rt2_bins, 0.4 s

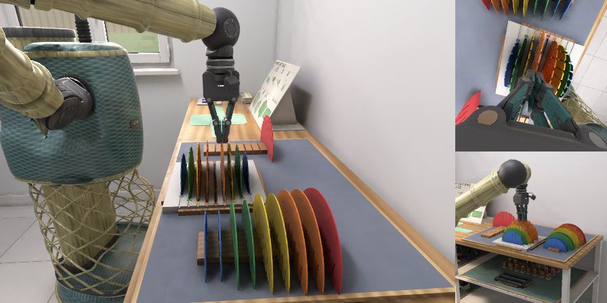R 617 -277 155, 1 -4 -100, -96 -29 0, 2. Camera 781 -880 364, -22 90 -38, 97 24 -1

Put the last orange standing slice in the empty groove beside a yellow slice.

0 127 133 120 130 128 128 255
